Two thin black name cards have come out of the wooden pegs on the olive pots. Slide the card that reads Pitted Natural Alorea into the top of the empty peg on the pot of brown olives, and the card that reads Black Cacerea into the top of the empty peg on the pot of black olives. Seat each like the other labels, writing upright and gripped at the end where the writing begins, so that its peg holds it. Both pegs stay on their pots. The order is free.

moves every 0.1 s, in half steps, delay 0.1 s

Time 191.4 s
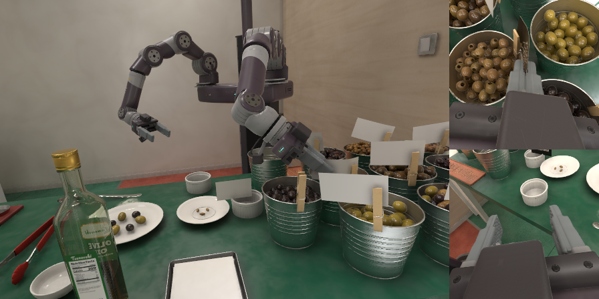C517 R434553485572534440436500423068e421475541 L556556378574563475453521414004e529480447

hold
hold
hold
hold
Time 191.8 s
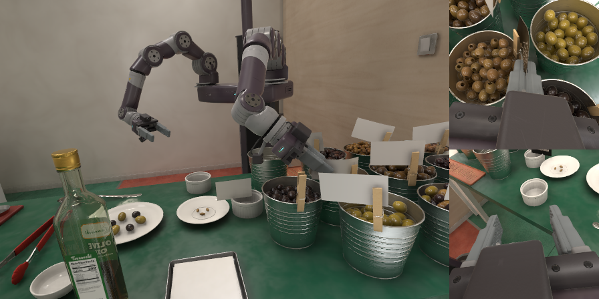C517 R434553485572534440436500423068e421475541 L556556378574563475453521414004e529480447

hold
hold
hold
hold
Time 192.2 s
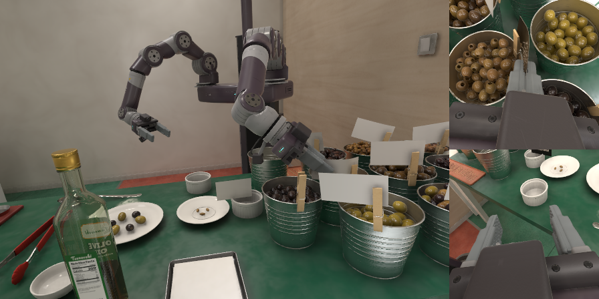C517 R434553485572534440436500423068e421475541 L556556378574563475453521414004e529480447

hold
hold
hold
hold
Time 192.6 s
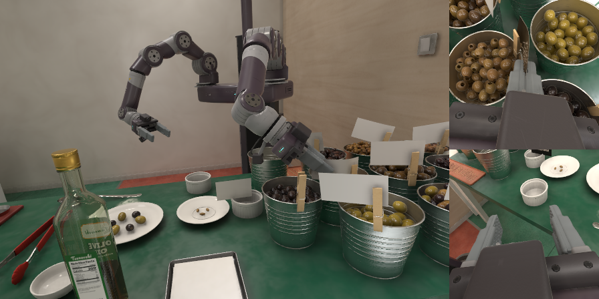C517 R434553485572534440436500423068e421475541 L556556378574563475453521414004e529480447

hold
hold
hold
hold
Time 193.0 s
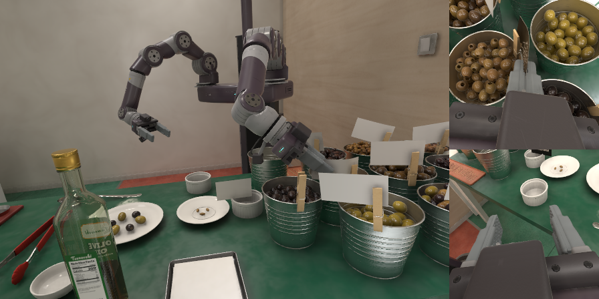C517 R434553485572534440436500423068e421475541 L556556378574563475453521414004e529480447

hold
hold
hold
hold
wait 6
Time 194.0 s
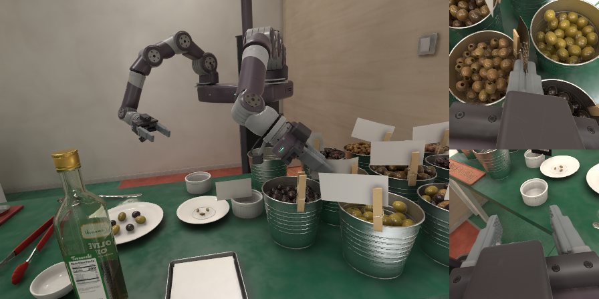C517 R434553485572534440436500423068e421475541 L556556378574563475453521414004e529480447

hold
hold
hold
hold
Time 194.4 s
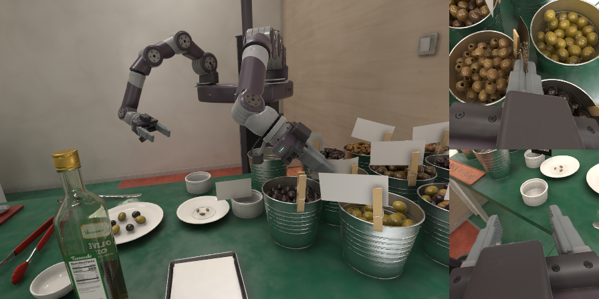C517 R434553485572534440436500423068e421475541 L556556378574563475453521414004e529480447

L503496503500500503500
hold
L503494503500500506500
L504492501502502507500
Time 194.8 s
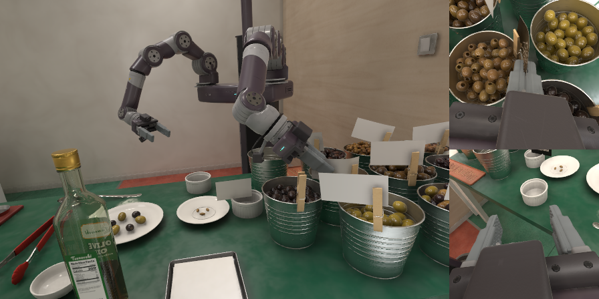C517 R434553485572534440436500423068e421475541 L557556378573564475453520414004e529479447

L506490502502502507500
L506492502502500507500
L506492502501500508500
L504492501501502508500
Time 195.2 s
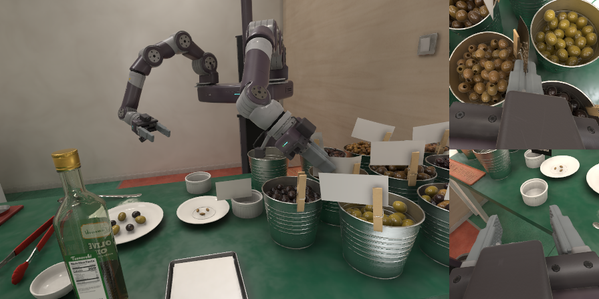C517 R434553485572534440436500423068e421475541 L558554378569568475451519415004e531475447

L504490501502502507500
L506492502502502507500
L504494501
L503494503500500503500
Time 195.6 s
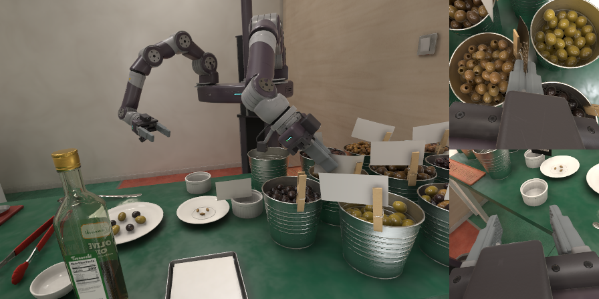C517 R434553485572534440436500423068e421475541 L559553378565572475449517416004e533471447

hold
hold
hold
hold
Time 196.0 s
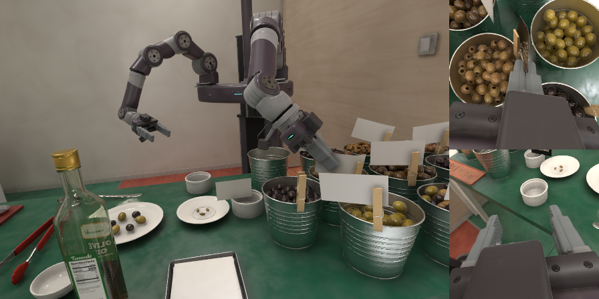C517 R434553485572534440436500423068e421475541 L559553378564573475449516416004e534470447

hold
hold
hold
hold
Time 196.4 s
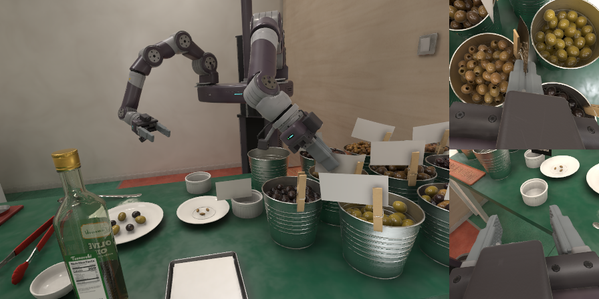C517 R434553485572534440436500423068e421475541 L559553378564573475449516416004e534470447

hold
hold
hold
hold
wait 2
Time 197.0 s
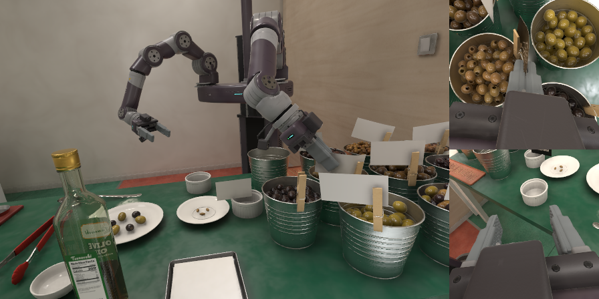C517 R434553485572534440436500423068e421475541 L559553378564573475449516416004e534470447

hold
hold
hold
L500496503
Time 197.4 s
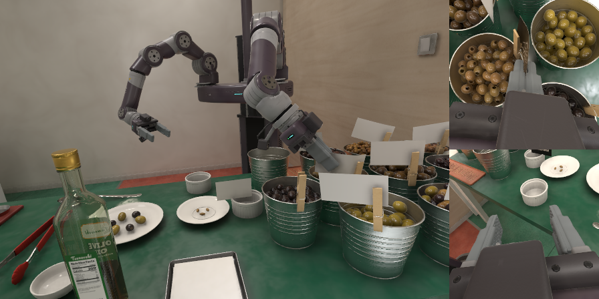C517 R434553485572534440436500423068e421475541 L559553378564573475449516416004e534470447

L499492502
L500490500
L500490500
L502498504500500500509
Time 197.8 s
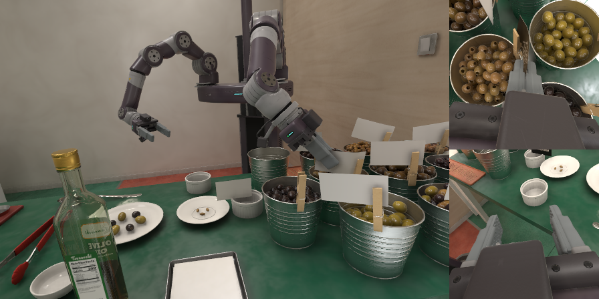C517 R434553485572534440436500423068e421475541 L558551378564573475449516416004e534469448

L502496501500500500490
hold
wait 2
L500496503498500499500
hold
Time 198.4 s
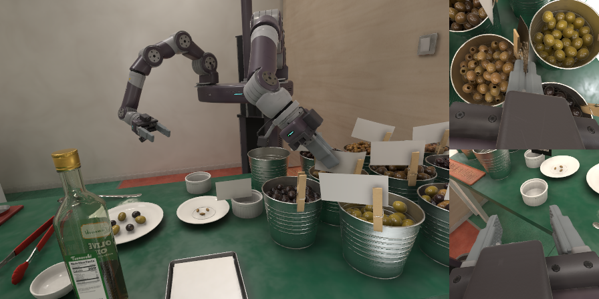C517 R434553485572534440436500423068e421475541 L559551377563573475448516416004e534469448

hold
L500496503498500499509
hold
hold
L500496503500500500509
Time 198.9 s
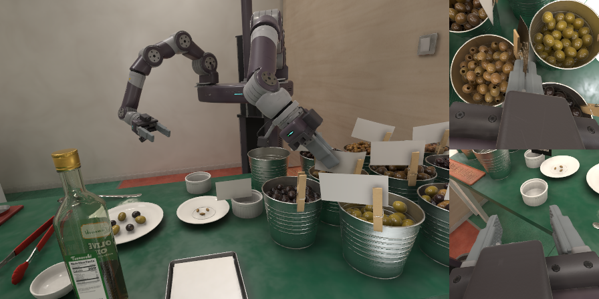C517 R434553485572534440436500423068e421475541 L559551377564573475448516416005e534469448

hold
hold
hold
L502498504500500500509
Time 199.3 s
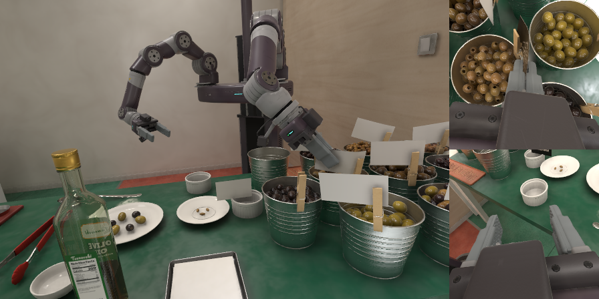C517 R434553485572534440436500423068e421475541 L558551377564573475448516416005e534469448

hold
hold
hold
hold
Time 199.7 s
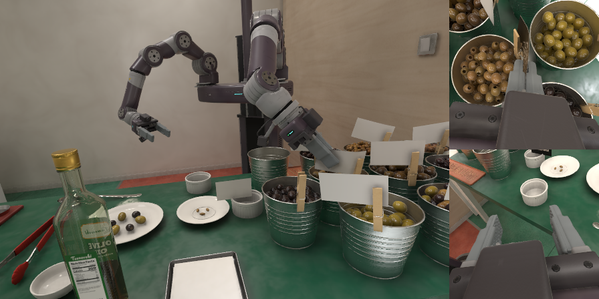C517 R434553485572534440436500423068e421475541 L559551378564573475448516416005e534469448

L500500503
hold
L502500501
L502500501
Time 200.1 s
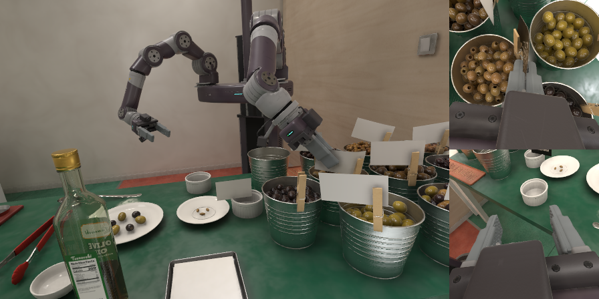C517 R434553485572534440436500423068e421475541 L558551378564573475448516416005e534469448

hold
L502500501
hold
hold
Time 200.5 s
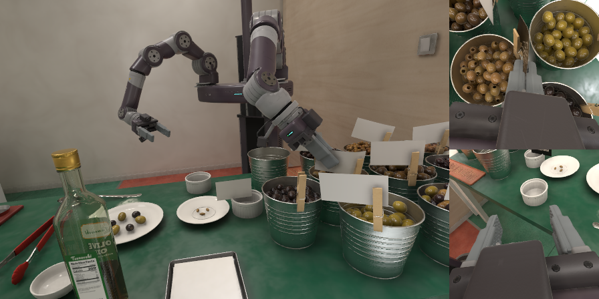C517 R434553485572534440436500423068e421475541 L558551377564573475448516416005e534469448

hold
hold
hold
hold
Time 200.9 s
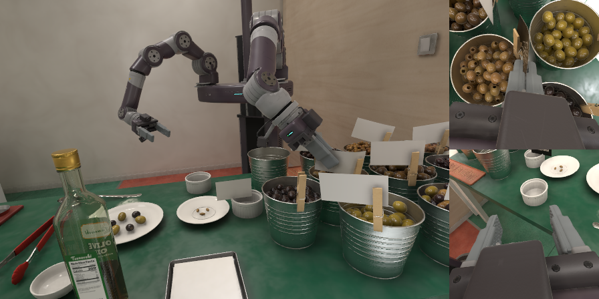C517 R434553485572534440436500423068e421475541 L558551377564573475448516416005e534469448

hold
hold
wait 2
L500502503
hold
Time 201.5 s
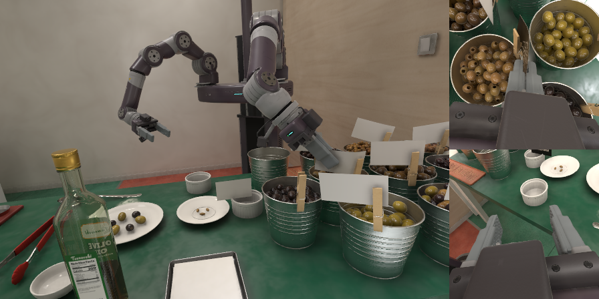C517 R434553485572534440436500423068e421475541 L558551377564573475448516416005e534469448

hold
hold
hold
hold
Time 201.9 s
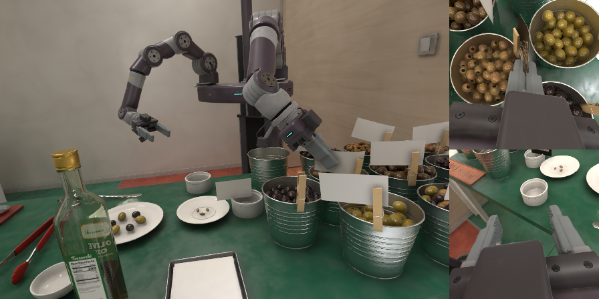C517 R434553485572534440436500423068e421475541 L558551378564573475448516416005e533470448

hold
hold
hold
hold
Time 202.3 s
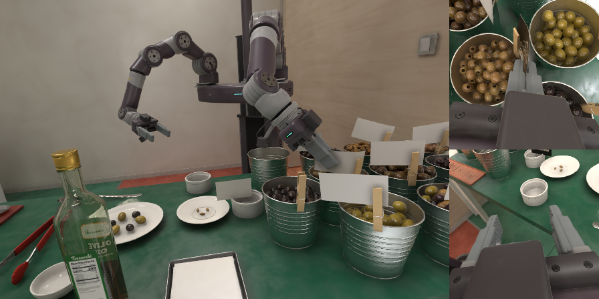C517 R434553485572534440436500423068e421475541 L558551378564573475448516416005e533470448

hold
hold
hold
hold
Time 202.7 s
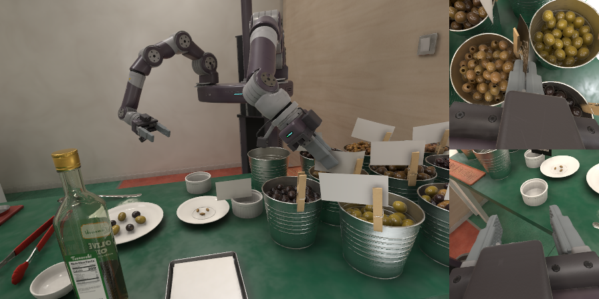C517 R434553485572534440436500423068e421475541 L558551378564573475448516416005e533470448

hold
hold
hold
hold
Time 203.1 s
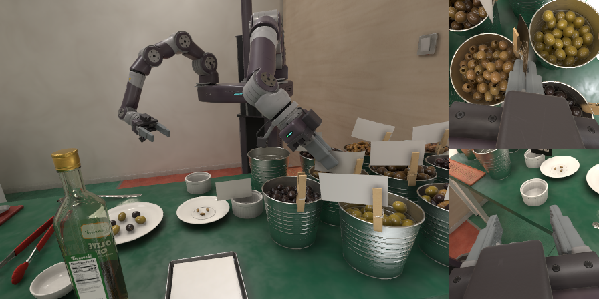C517 R434553485572534440436500423068e421475541 L558551378564573475448516416005e533470448

hold
L503498503500500500490
hold
hold
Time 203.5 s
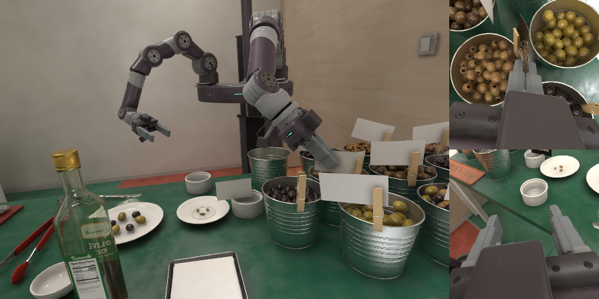C517 R434553485572534440436500423068e421475541 L558551378564573475448517416005e534469448

hold
L503500500500500503500
hold
L504500501502500501500
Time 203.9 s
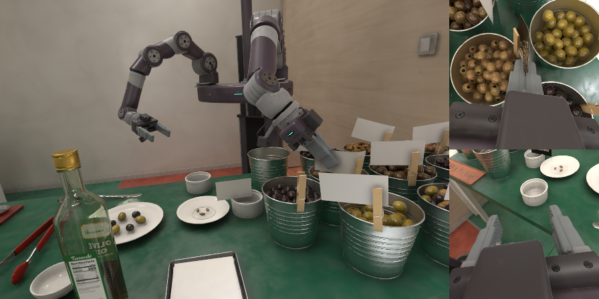C517 R433553485572534440436500423068e421475541 L558551378563574476448516416004e534469447

L503500503503500503500
hold
hold
hold
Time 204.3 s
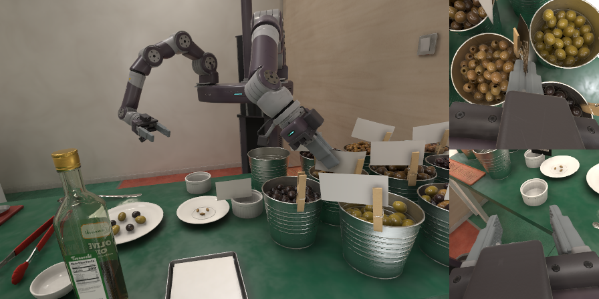C517 R434553485572534440436500423068e421475541 L559551378562575476448517416004e534469447

L502500501500500503500
L502500501499498504500
hold
L500500503500500503500
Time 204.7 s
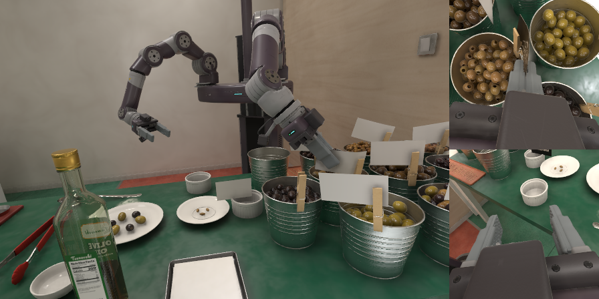C517 R434553485572534440436500423068e421475541 L559551377562575476449516416004e534469447

L500502503
L500504503500500503500
hold
hold
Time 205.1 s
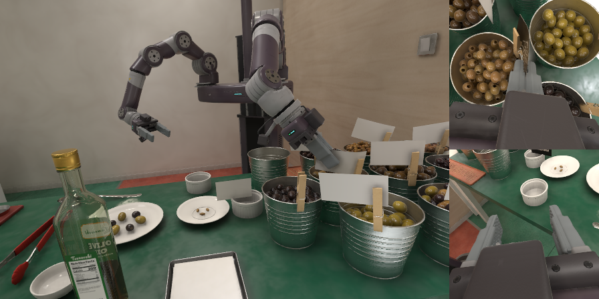C517 R434553485572534440436500423068e421475541 L558551377561575476448515416004e535469447

L500504503502500504500
hold
hold
hold
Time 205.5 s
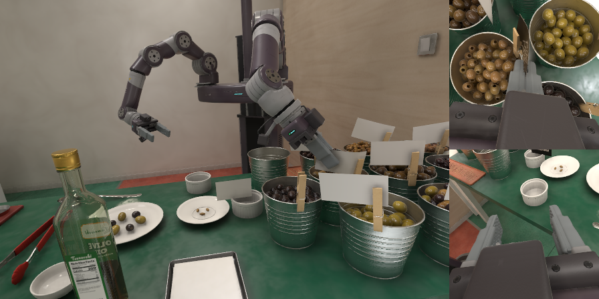C517 R434553485572534440436500423068e421475541 L558551377561576476448515416004e535469447

hold
hold
L502502504
L503498503
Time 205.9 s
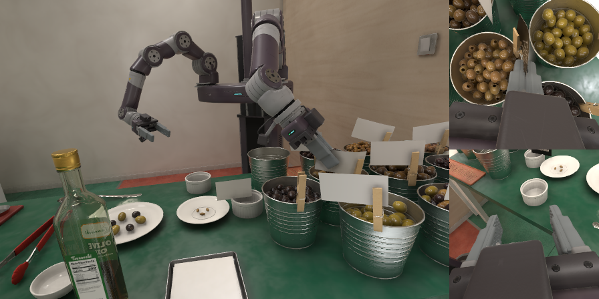C517 R433553485572534440436500423068e421475541 L558551377561576476448515416004e535469447

L502494501
L502492501
L502490501
L500488500498500499500
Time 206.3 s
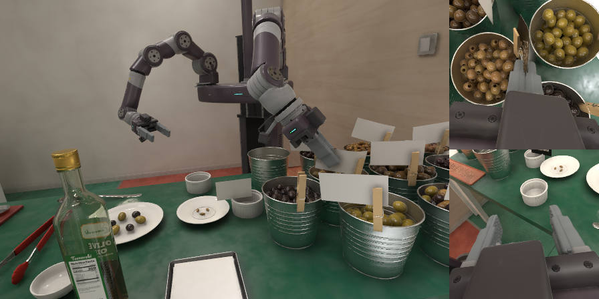C517 R434553485572534440436500423068e421475541 L559550377560577477448515416004e535468447

hold
L500496503
hold
hold
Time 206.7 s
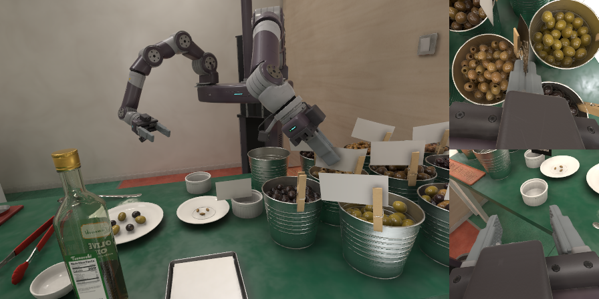C517 R434553485572534440436500423068e421475541 L559549377561576476448515416004e535467448

L500502503
L500504503
L500504503
L499504504501500498500
L499504504
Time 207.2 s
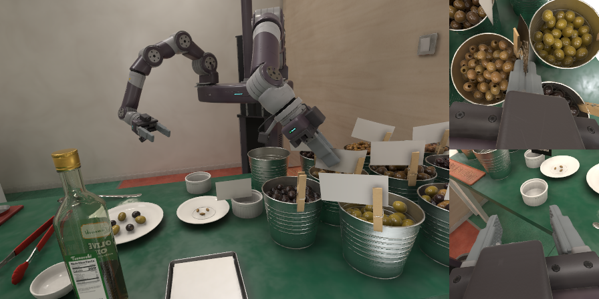C517 R434553485572534440436500423068e421475541 L559550377561576477448515416004e535468447

L500502503
hold
hold
L500502503499500502500
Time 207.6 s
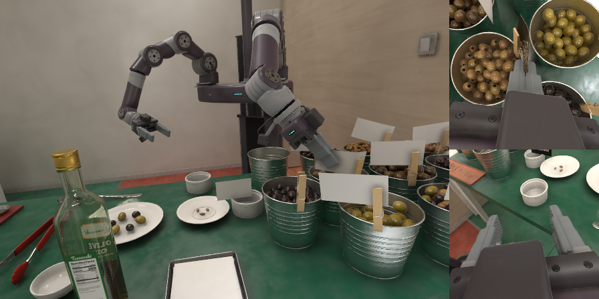C517 R434553485572534440436500423068e421475541 L558551377561575477448516416004e534469447

hold
L500504503500500503500
hold
L502506504
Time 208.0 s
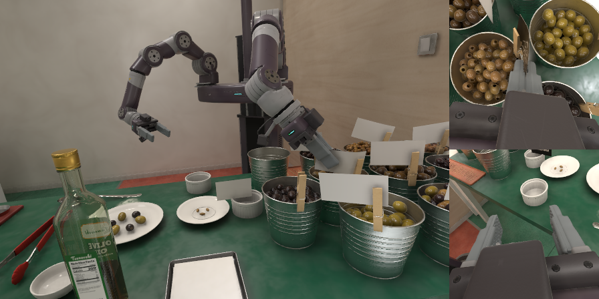C517 R434553485572534440436500423068e421475541 L558551377561575476448515416004e534469447

hold
L502506504502500504500
hold
hold
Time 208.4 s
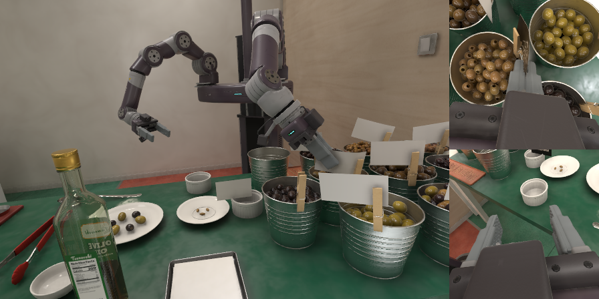C517 R433553485572534440436500423068e421475541 L558551377561576476448515416004e535469447

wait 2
L502504504
L502502504502500501500
hold
L502500501
L502500501500500500500
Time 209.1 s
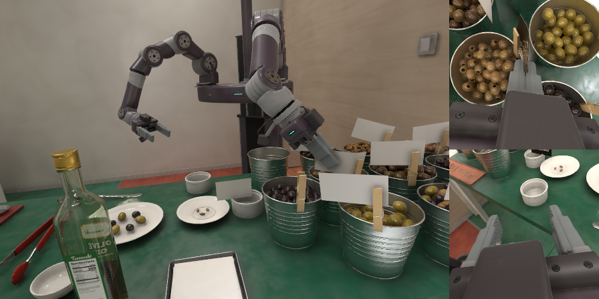C517 R434553485572534440436500423068e421475541 L558551377561575476448516416004e534469447

hold
L502500501500500500500
hold
hold
